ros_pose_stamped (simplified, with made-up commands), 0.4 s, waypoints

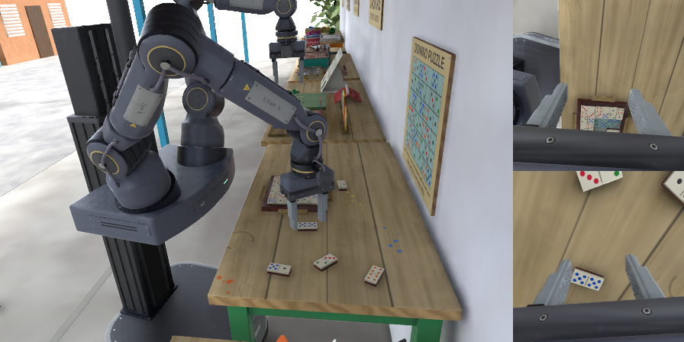R 471 -110 57, -1 0 -100, -74 -67 0, 61. L 297 359 282, 0 0 -100, 98 20 0, 70. Base. Camera 660 -826 518, -36 84 -41, 93 36 -8
right_pose: {position: {x: 0.4712, y: -0.1098, z: 0.0574}, orientation: {x: -0.914, y: 0.405, z: 0.004, w: 0.000}}
right_gripper: {position: 0.0613}
left_pose: {position: {x: 0.2969, y: 0.3589, z: 0.2816}, orientation: {x: 0.633, y: 0.774, z: 0.001, w: 0.000}}
left_gripper: {position: 0.0703}
base: {forward: 0.0000, left: 0.0000, turn_left: 0.000}

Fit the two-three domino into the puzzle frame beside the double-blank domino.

right_pose: {position: {x: 0.5262, y: -0.1849, z: 0.0491}, orientation: {x: -0.955, y: 0.298, z: 0.003, w: -0.001}}
left_pose: {position: {x: 0.2968, y: 0.3588, z: 0.2817}, orientation: {x: 0.633, y: 0.774, z: 0.001, w: 0.000}}
base: {forward: -0.0001, left: -0.0002, turn_left: 0.000}
